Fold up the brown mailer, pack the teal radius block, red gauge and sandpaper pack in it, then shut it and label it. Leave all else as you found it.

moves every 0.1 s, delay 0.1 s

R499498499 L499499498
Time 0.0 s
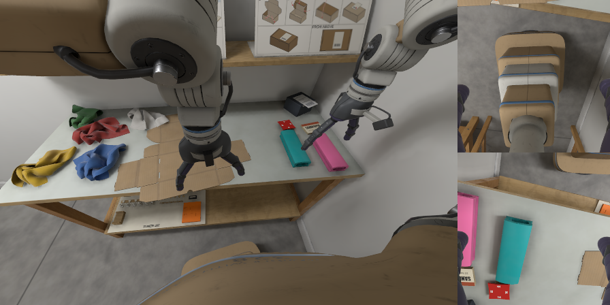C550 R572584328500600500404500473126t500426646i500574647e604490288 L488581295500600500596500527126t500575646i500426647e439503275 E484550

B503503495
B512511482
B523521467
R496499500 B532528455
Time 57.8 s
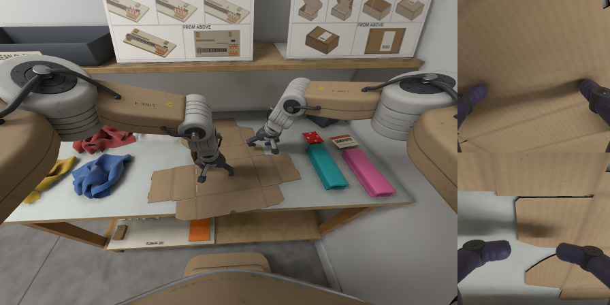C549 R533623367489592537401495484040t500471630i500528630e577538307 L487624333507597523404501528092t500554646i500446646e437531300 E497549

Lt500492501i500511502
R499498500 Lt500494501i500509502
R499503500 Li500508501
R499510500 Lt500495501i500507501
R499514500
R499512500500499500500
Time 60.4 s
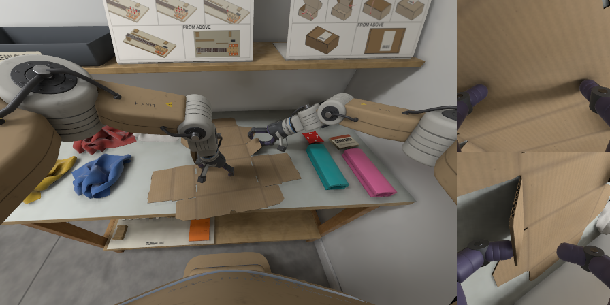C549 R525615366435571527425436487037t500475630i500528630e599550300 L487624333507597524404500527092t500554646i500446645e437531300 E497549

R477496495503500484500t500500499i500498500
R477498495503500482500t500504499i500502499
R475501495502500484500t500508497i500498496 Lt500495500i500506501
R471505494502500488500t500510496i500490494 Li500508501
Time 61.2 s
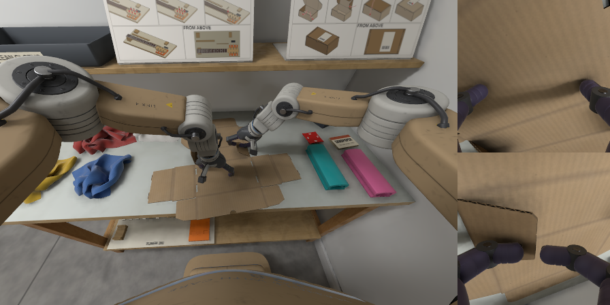C549 R505621363459586531409462485013t500483626i500513625e575544307 L487625333507597524404500527092t500554645i500446646e438531300 E497549

R493513498t500503501i500497501
R497505498t500505499i500494498 Lt500496501
R502497499501500499500t500498503i500503503 Li500506501
R508485500501500496500 Lt500495501i500507501
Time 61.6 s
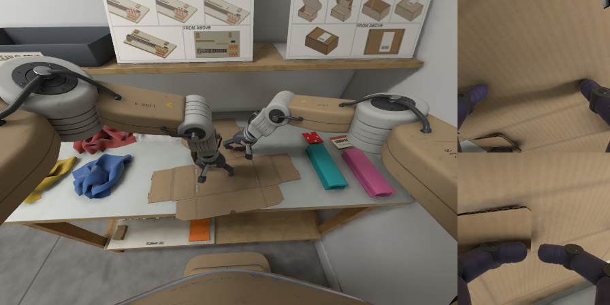C549 R503625362460586531408463485007t500487627i500510627e571547308 L487625333508597524404501527092t500554646i500446646e437532300 E497549

R517477502501500493500t500496503 L499504498t500494501
R522477503501500491500t500497502 L499495497
R524483498501500488500t500486502i500512500 L493488489499496498500t500490500i500514501e488491500
R523489488500500486500t500487500i500512500e496480499 L480483476497491495500t500486500i500520500e470486500
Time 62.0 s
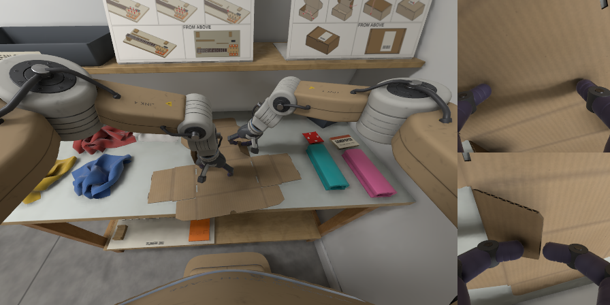C549 R511618363469589533405473484018t500482631i500516631e573541307 L487624332507597523404501527082t500550646i500451647e437531299 E497549

R520494474498499487500t500492499e499483499 L470484465496488493500t500483498i500525497e475491499
R517498462495499490500 L467486462496487493500t500504500i500501495e451494497
R513500464495499493500 L468490461496487491500t500502495i500501485e446499494
R506500481 L470494461496488489500t500498490i500499486
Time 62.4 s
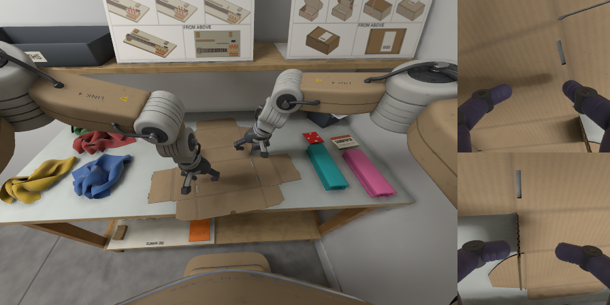C549 R519616352483594530402488483040t500471631i500527631e575534307 L476618319513597521401511510056t500540646i500468643e422526298 E497549

R501500493498500499500 L472499459496489487500t500490485i500504490
L474503458497490486500t500491489i500501496
R496499495499497499500t500495503i500511509 L477504461497491487500t500494496i500502499
R497499495t500489512i500516515 L486502475t500497505i500508498
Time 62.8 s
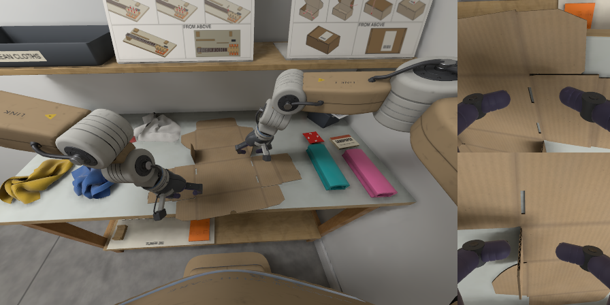C549 R520616349485595528402489483041t500471631i500528631e576533306 L465618302527594520405529494043t500531631i500471630e400529293 E497549

Rt500483514 L496500491499498498500t500508507i500501500
Ri500511507 Lt500503500
Lt500498494
Rt500497501i500503501
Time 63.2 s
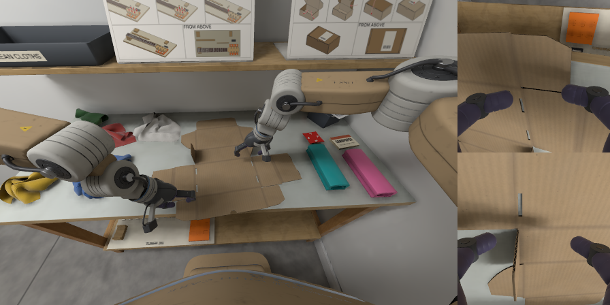C549 R519616348485595527402490481076t500454645i500546646e575533307 L463618299531593520406533491044t500533635i500473630e392532290 E497549

Rt500499500 Lt500499498i500503500
R498499496500497499500t500499500 L499499496500499499500t500499499i500499500
R491499489500491498500 L495500490500498497500
R484500482500486497500 L490501484499497495500
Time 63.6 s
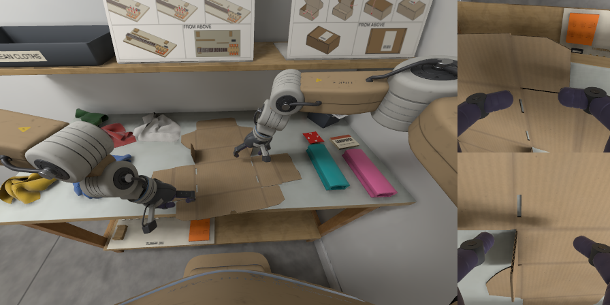C549 R519616347485595526403491478079t500452646i500548646e575533307 L462618298532593520406534490040t500530630i500473630e392532289 E497549

R481500479499483496500 L488502481499496494500t500499500
R482500479499482495500 L491502484500497495500
R483501480499482495500 L496501491
R484506483500483496500
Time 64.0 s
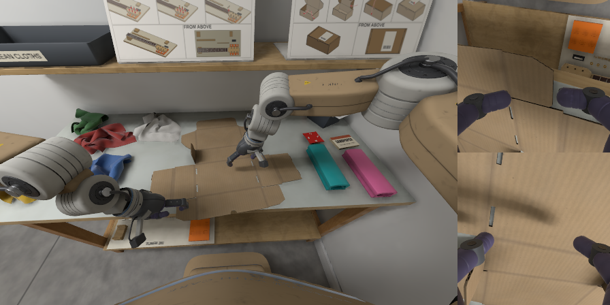C549 R511617339485596522411497455080t500452646i500548646e570532307 L458619292537591521410540486041t500529630i500472630e383536284 E497549

R486516488500489498500
R490522492500495499500
R494521496
R498513499t500496500i500504500
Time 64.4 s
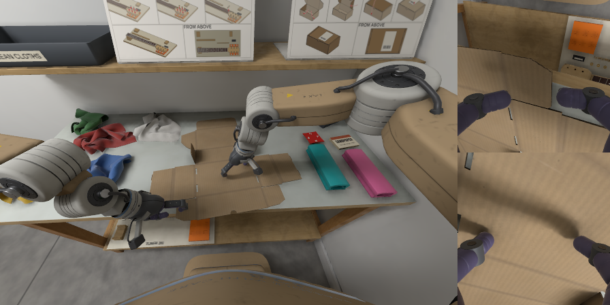C549 R505624335486597520418500443080t500452646i500548646e563535307 L458619292537591521410540486040t500529630i500472630e382537283 E497549

R500510499t500496500
Rt500496501i500506501
Rt500496501i500508501 L500499501
Rt500496501i500509501
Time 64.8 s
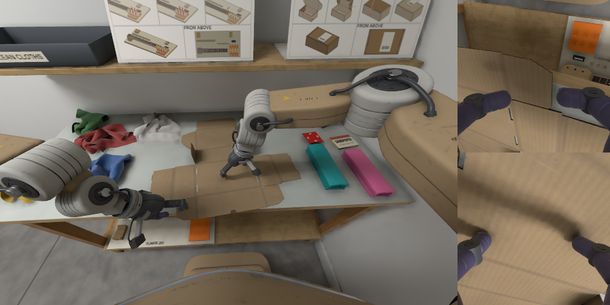C549 R505624336486597520418500443080t500450646i500546646e562536308 L458619292537590521410540486040t500529630i500472630e382537284 E497549

Rt500495501i500510502
Ri500512502
Ri500513501
Rt500494500i500514501
Rt500493500i500515500
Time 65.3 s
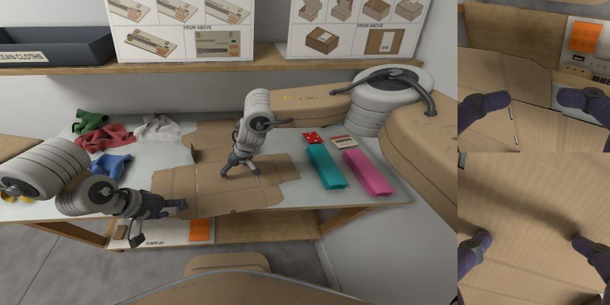C549 R505624336486597520418500443080t500450646i500547647e562536308 L458619293537590521410540486040t500529630i500472630e382537284 E497549

Ri500516500
Rt500492500i500516500
Ri500517499
Ri500517499
Rt500492499i500517498
hold
